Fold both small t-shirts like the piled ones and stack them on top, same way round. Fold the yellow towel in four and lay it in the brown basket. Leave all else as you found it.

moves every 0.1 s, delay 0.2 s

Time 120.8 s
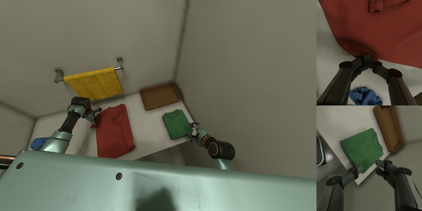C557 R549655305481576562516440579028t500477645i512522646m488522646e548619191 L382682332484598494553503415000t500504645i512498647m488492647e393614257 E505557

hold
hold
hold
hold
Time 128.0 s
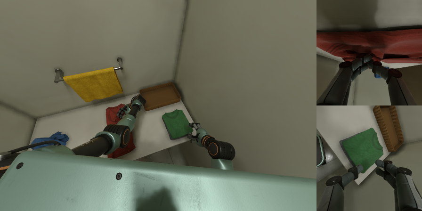C557 R549655305481576562516440579028t500477645i512522646m488522646e548619191 L424687347424563483522500402000t500504644i512497647m488492647e454617286 E505557

Lt500518501i500482500m500488500
Lt500519502i500481501m500486501
Lt500512502i500488501m500490501
Lt500504500i500496500m500496500
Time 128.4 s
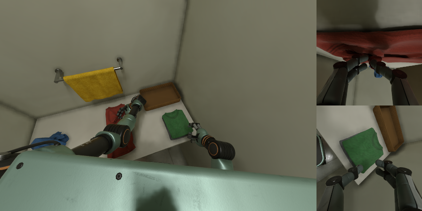C557 R549655305481576562516440579028t500477645i512522646m488522646e548619191 L424687347424562483522500402012t500515645i512486646m488486646e454617287 E505557

hold
Lt500499500
hold
hold
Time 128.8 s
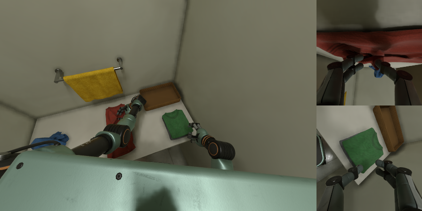C557 R549655305481576562516440579028t500477645i512522646m488522646e548619191 L424687347424562483522500402026t500522645i512479646m488479646e454617287 E505557

L502498500
L505496501
L508493502
L509489502501500497500
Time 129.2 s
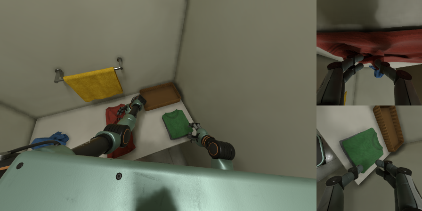C557 R549655305481576562516440579028t500477645i512522646m488522646e548619191 L424687348424562483522500402026t500522646i512479646m488479646e454617287 E505557

L508484502503499491500
L504479500504498487500
L497475498504497485500
L490476496504497484500
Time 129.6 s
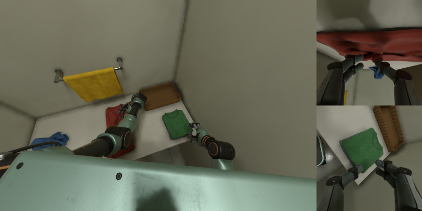C557 R549655305481576562516441579028t500477645i512522646m488522646e547619191 L428682349430569484523500403026t500522646i512479646m488479646e455618284 E505557

L482478494505498482500
L474482491505498481500
L467487488505498481500
L464493487505497482500
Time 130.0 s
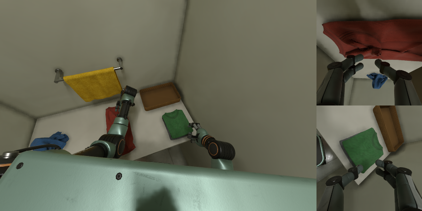C557 R549655305481576562516440579028t500477645i512522646m488522646e548619191 L423673347449585487526501403025t500522646i512479646m488479646e447623277 E505557

L462496487505497482500
L465499488506498481500
L467502488506498481500
L472504489505498482500
